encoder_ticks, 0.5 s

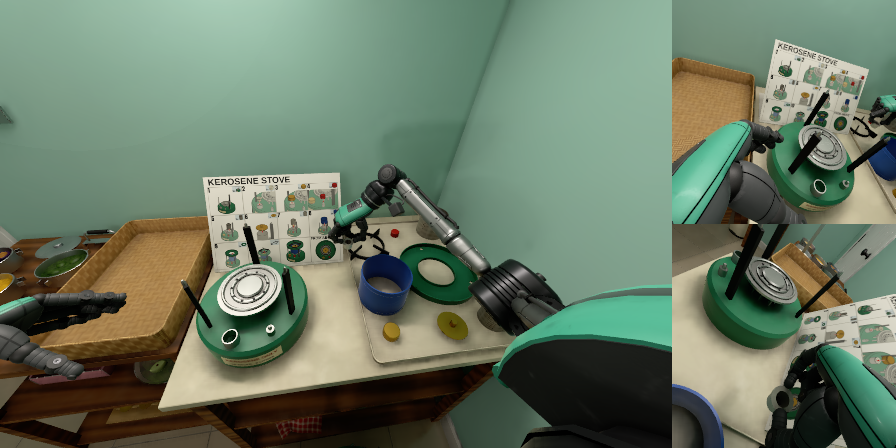R joints 41 39 -20 80 77 -89 -60, 528 -264 143, 0 -1 -100, 29 96 -1, 15, tips 17 25 107, 18 66 109, 6 45 65, -10 42 57, -22 41 52. L joints 0 33 21 122 83 -82 29, 400 219 241, -15 -79 -59, -99 11 10, 96, tips 15 12 123, 21 -106 124, 4 -106 125, -13 -107 122, -28 -104 102. Torso joints 310. Base. Head -23 35. Camera 108 -35 580, 72 -33 -61, -40 -92 2
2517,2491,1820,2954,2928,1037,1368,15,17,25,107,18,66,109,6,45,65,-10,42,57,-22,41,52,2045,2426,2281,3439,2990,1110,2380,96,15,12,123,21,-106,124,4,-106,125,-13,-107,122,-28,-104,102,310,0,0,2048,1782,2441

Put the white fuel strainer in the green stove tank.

2544,2410,1735,3090,2871,1057,1555,0,17,27,105,18,60,106,6,45,65,-10,42,57,-21,41,52,2045,2426,2282,3439,2990,1110,2381,96,15,12,123,21,-106,124,4,-106,125,-13,-107,122,-28,-104,102,310,0,0,2048,1782,2441
